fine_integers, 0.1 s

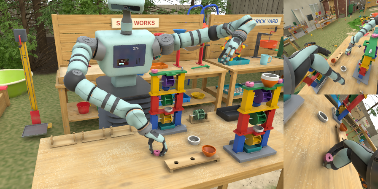R 561 -23 14, 0 0 -100, 54 84 0, 25, tips 13 20 105, 18 58 105, 3 56 105. L 476 333 381, -27 -42 -87, -84 54 0, 81, tips 13 10 103, 18 -89 104, 3 -90 105. Base. Camera 1275 -373 594, -87 34 -37, 36 93 1
56148,-2258,1363,8863,30137,6,2491,1256,1959,10464,1763,5789,10535,347,5632,10548,47583,33347,38099,12723,-23382,3423,8060,1276,1033,10332,1778,-8905,10425,344,-8955,10524,0,0,0

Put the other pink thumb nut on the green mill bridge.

56149,-2259,1348,8865,30138,4,723,1412,4094,9814,1713,4514,10132,348,5206,10289,47591,33351,38093,12722,-23379,3422,8060,1276,1033,10332,1778,-8904,10425,344,-8955,10524,-3,1,0
